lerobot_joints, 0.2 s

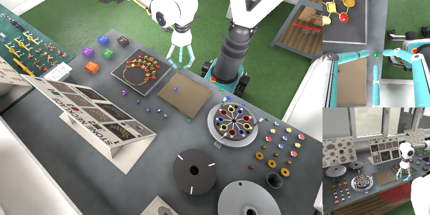R joints 106 62 -94 132 -89 89 106, 384 -185 32, 0 0 -100, -82 57 0, 38, tips 0 -25 200, 22 12 200, -22 13 200. Torso joints 187. Base. Camera 898 60 668, -37 -29 -88, -51 86 -7
{"j1.pos": 106.4, "j2.pos": 61.8, "j3.pos": -93.7, "j4.pos": 132.4, "j5.pos": -89.2, "j6.pos": 88.9, "j7.pos": 105.5, "grip.pos": 21, "thumb_x.pos": 0.0, "thumb_y.pos": -25.2, "thumb_z.pos": 199.8, "index_x.pos": 21.7, "index_y.pos": 12.1, "index_z.pos": 199.7, "middle_x.pos": -22.1, "middle_y.pos": 12.7, "middle_z.pos": 199.9, "t1.pos": 187.1, "forward.pos": 0.0, "left.pos": 0.0, "turn_left.pos": 0.0}

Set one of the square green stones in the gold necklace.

{"j1.pos": 105.7, "j2.pos": 61.9, "j3.pos": -94.1, "j4.pos": 132.4, "j5.pos": -90.0, "j6.pos": 88.3, "j7.pos": 105.5, "grip.pos": 19, "thumb_x.pos": 0.0, "thumb_y.pos": -21.2, "thumb_z.pos": 199.8, "index_x.pos": 18.7, "index_y.pos": 11.1, "index_z.pos": 199.7, "middle_x.pos": -19.1, "middle_y.pos": 10.6, "middle_z.pos": 199.9, "t1.pos": 187.0, "forward.pos": -0.1, "left.pos": -0.1, "turn_left.pos": 0.0}
